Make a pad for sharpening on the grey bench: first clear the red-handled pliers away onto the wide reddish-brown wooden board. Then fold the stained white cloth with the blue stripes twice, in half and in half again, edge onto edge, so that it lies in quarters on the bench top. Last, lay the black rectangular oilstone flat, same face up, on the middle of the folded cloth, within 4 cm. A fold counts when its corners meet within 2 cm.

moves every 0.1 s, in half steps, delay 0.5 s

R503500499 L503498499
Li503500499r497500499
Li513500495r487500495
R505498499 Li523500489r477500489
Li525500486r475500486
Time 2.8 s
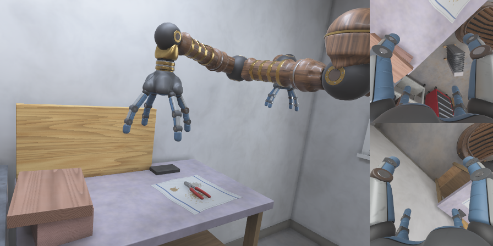C508 R657513647500600500418500443195t500390679i609500679m500609679r391500679e619460551 L485530448500600500582500557195t500610679i610500679m500390679r390500679e557471522

Li523500484r477500484
Li516500488r485500488
R503500499 Li510500492r490500492
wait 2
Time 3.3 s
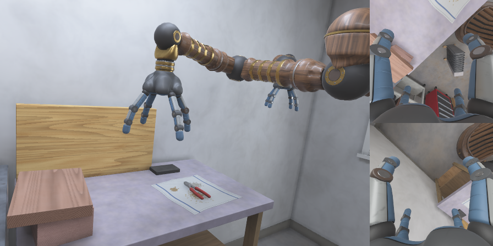C508 R657513647500600500418500443195t500390679i609500679m500609679r391500679e619460551 L485530448500600500583500557195t500610679i626500672m500390679r374500672e557471522

Ri503500499r497500499
Ri513500494r487500494
Ri523500489r477500489
Ri526500486r474500486
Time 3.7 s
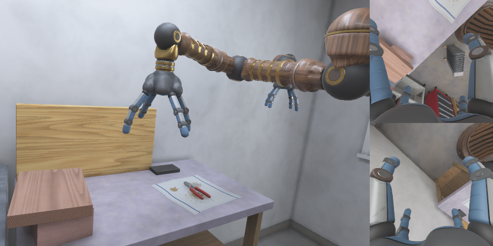C508 R657513647500600500418500443195t500390679i609500679m500609679r391500679e619460551 L485530448500600500583500557195t500610679i645500658m500390679r355500658e557471522

Ri522500486r478500486
Ri516500488r484500488
hold
hold
Rt500501500 L506500501t500499500m500501500
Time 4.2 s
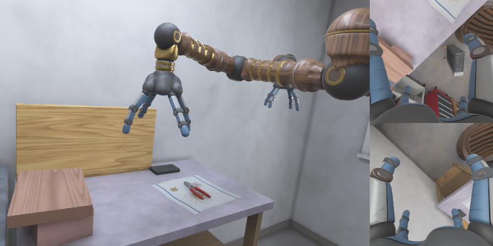C508 R657513647500600500418500443195t500390679i616500676m500609679r384500676e619460551 L485530448500600500583500557195t500610679i646500658m500390679r354500657e557471522

Rt500506500m500494500 L514508512t500494500m500506500
Rt500511500m500489500 L519518527t500488500m500512500
Rt500512500m500489500 L529528542t500489500m500512500
Rt500509500m500489500 L536536553t500491500m500511500
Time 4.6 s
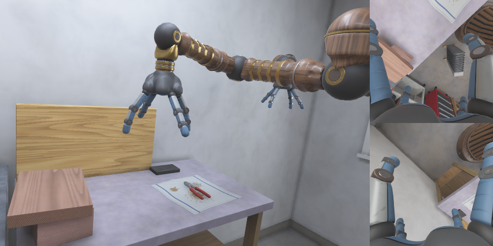C508 R657513647500600500418500443195t500390679i644500659m500609679r356500659e619460551 L485530448500600500583500557195t500610679i646500658m500390679r354500657e557471522

Rt500506500m500489500 L541542561t500494500m500511500e567526532
Rt500505500m500489500 L544546564500502500500t500495500m500511500
Rt500505500m500489500 L543548566t500495500m500511500
Rt500507500m500489500 L543550566t500493500m500511500
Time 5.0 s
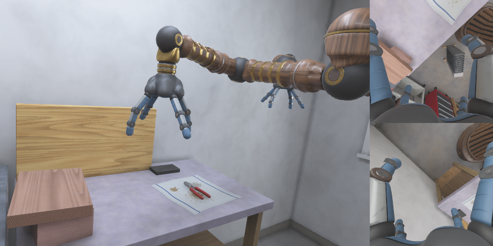C508 R657513647500600500418500443188t500396679i645500658m500604679r355500658e619460551 L487532451500600500583500556187t500603679i646500658m500396679r354500657e560473524

Rt500507500m500489500 L541548565t500492500m500511500e575524522
Rt500508500m500489500 L541548565t500492500m500512500
Rt500508500m500489500 L543548566t500492500m500512500e576548512
Rt500508500m500489500 L541548565t500492500m500512500
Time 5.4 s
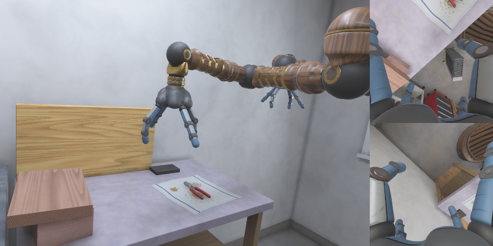C508 R657513647500600500418500443166t500406679i645500658m500592679r355500658e619460551 L494540463500600500583500556165t500594679i646500658m500409679r354500657e575479530

Rt500508500m500488500 L542552563502502501500t500492500m500512500
Rt500508500m500488500 L539552564t500492500m500512500
Rt500508500m500488500 L539550564t500492500m500512500
Rt500509500m500487500 L542550563t500490500m500512500
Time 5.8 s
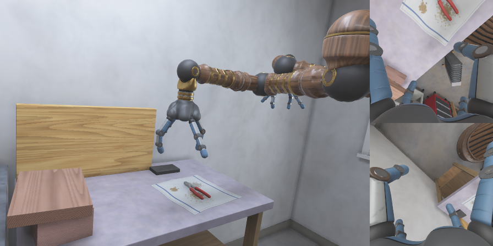C508 R657513647500600500418500443142t500415679i645500658m500577679r355500658e619461551 L505554480500600500583500556141t500584679i646500658m500424679r354500657e593485535

Rt500511500m500487500 L540550562t500489500m500513500e560534493
Rt500512500m500487500 L538552559t500488500m500513500e552538491
Rt500512500m500487500 L531548550t500488500m500511500
Rt500513500m500487500 L526544543t500487500m500506500
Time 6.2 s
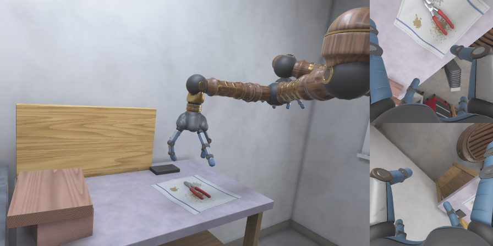C508 R657513647500600500418500443119t500425679i645500658m500564679r354500658e619460551 L514565494499600500583501555117t500574679i646500658m500438679r354500657e610494536

Rt500513499m500487499 L520538533t500487500m500504500
Rt500513499m500494499 L519536527503502499500t500487500
Rt500513500m500495500 L515538522t500493497i498500502m500511496r502500502
Rt500512500m500498500 L514542520t500498500i501500500m500500499r501500500
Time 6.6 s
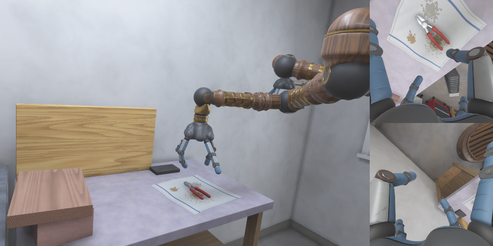C508 R657513647500600500418500443092t500438679i645500658m500549679r354500658e619461551 L523577508500600499583501555090t500562679i646500658m500452679r354500657e624501534

Rt500504500m500499500 L513542517500500500500t500498500m500499500r500500499
Rt500506497i498500502m500488495r502500502 L512540516m500495502r499500499e507512495
Rt500502500i500500499m500499500r500500499 L510534515
Rt500504499i499500500m500494498r501500500 L508526509
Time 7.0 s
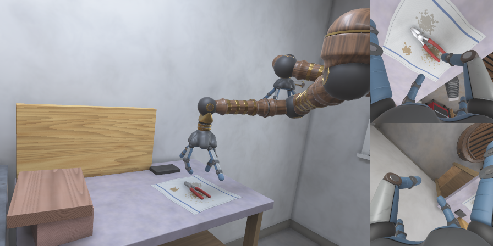C508 R657513647500600500418500443065t500452679i645500658m500536679r354500658e619461551 L527585516500600500583500555069t500548679i646500658m500459679r354500657e631505532

Rt500510496i497500503m500487494r503500503 L505516503
Rt500500501i503500497m500504501r497500497 L502504501
Rt500500501m500501500
Rt500496504m500511505
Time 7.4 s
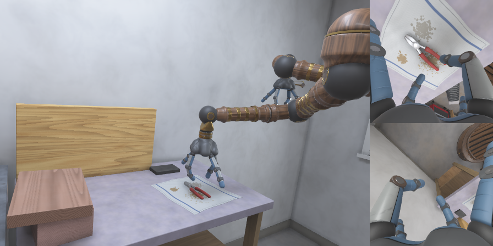C508 R657513647500600500418500443050t500463679i646500658m500533679r354500658e619461551 L530595521500600500584500555062t500542679i646500658m500461678r355500658e634509531

Rt500499501
hold
hold
hold
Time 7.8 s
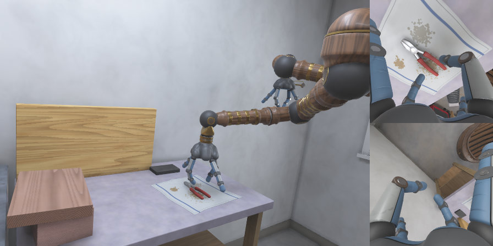C508 R657513647500600500418500443030t500472676i642500662m500522674r358500662e619461551 L532600523500600500584500555061t500541679i645500658m500460679r354500657e635511530

R501496494 L500498496
hold
hold
hold
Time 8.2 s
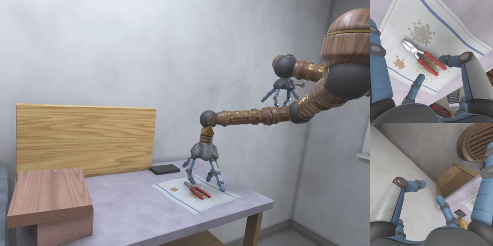C508 R657513647500600500418500443045t500468679i646500658m500532679r354500658e619461551 L532600523500600500584500555061t500541679i645500658m500460679r354500657e635511530

L499502497
L497506498
L496508500500498500500
L496508500
L496508500
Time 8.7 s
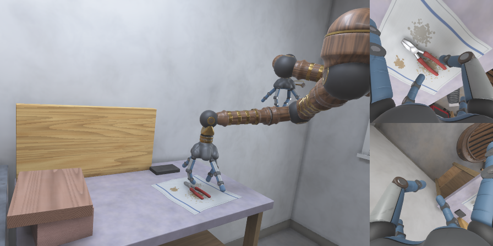C508 R658512647500600500418500443045t500468679i646500658m500532679r354500658e619460551 L532600523500600500584500555061t500541679i645500658m500460679r354500657e635511530

L496508500
L494508499500498500500
L494508499
L496508500500498500500
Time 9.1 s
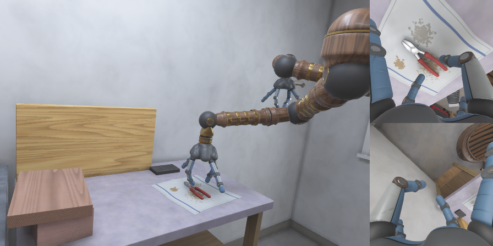C508 R658513647500600500418500443045t500468679i646500658m500532679r354500658e619460551 L531601523500600500583500556061t500541679i645500658m500460679r354500657e634511530

L496508500
L494508499502498501500
L494508499
L496508500500498500500
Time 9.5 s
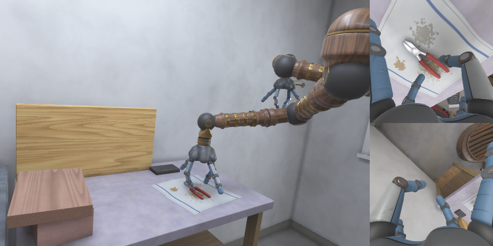C508 R658513647500600500418500443045t500468679i646500658m500532679r354500658e619460551 L530603524500600500583500556061t500541679i645500658m500460679r354500657e632512530

L498510499
L501510498
L501510498
L501508498
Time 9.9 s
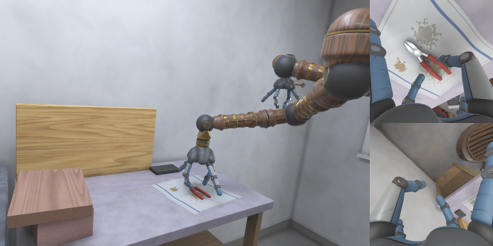C508 R658513647500600500418500443045t500468679i646500658m500532679r354500658e619460551 L529605524500600500582500557061t500541679i645500658m500460679r354500657e631513530

L501508498
L501510498
L501510498
L499510497
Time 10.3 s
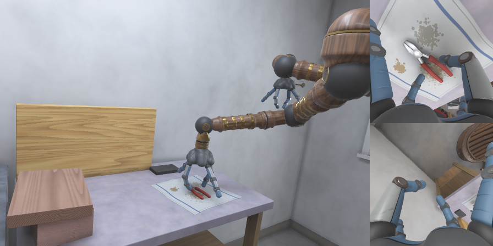C508 R657513647500600500418500443045t500468679i646500658m500532679r354500658e619460551 L528608525500600500581500558061t500541679i645500658m500460679r354500657e630515529

L499510497
L500510496
L502510497
L501498498t500499500
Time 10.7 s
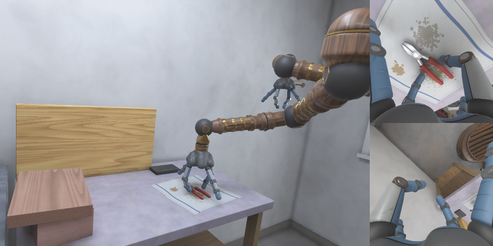C508 R658513647500600500418500443045t500468679i646500658m500532679r354500658e619460551 L528610525500600500581500558061t500541679i645500658m500460679r354500657e630516529

hold
L499500497
hold
hold
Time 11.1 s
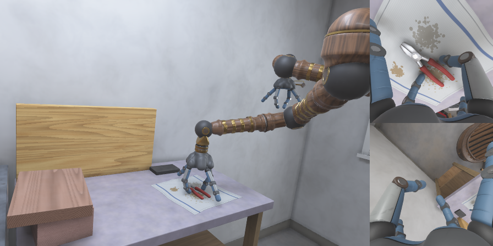C508 R658512647500600500418500443045t500468679i646500658m500532679r354500658e619460551 L528612525500600500581500558061t500541679i645500658m500460679r354500657e630517528

Lt500501500
Lt500495500m500505500
L499496497t500489500m500511500
L499494497t500489500m500512500
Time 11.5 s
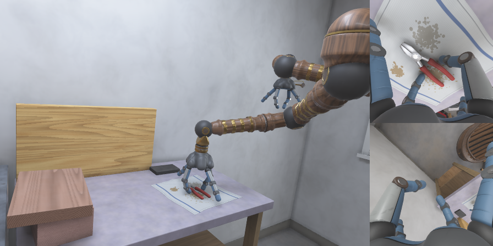C508 R657513647500600500418500443045t500468679i646500658m500532679r354500658e619461551 L528612525500600500581500558060t500540679i645500658m500460679r354500657e630517528

Lt500488500m500513500
Lt500496498m500507497r501500501
Lt500485491i497500502m500523487r506500505
Lt500474483i493500506m500538474r507500506
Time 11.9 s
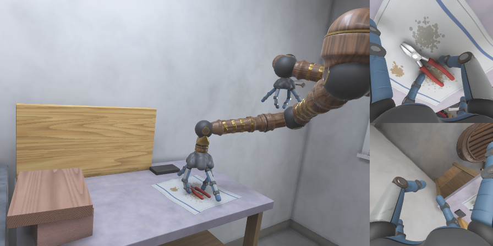C508 R658512647500600500418500443045t500468679i646500658m500532679r354500658e619460551 L528612525500600500581500558057t500538679i645500658m500461679r354500657e630517528

Lt500471482i490500508m500541472r508500506
Lt500470483i492500506m500541473r508500506
Li494500504r508500506
Li497500502r508500505
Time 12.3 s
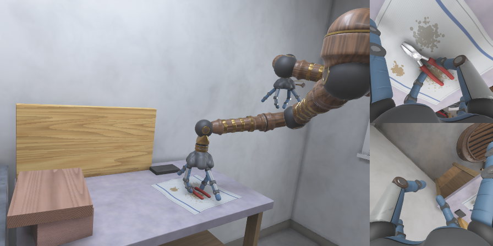C508 R658513647500600500418500443045t500468679i646500658m500532679r354500658e619460551 L528611525500600500581500558043t500531680i645500658m500468681r354500657e630517529

L498484496r508500505
L490460490r508500505
L469444473i502500498r508500505
L441444454r509500505
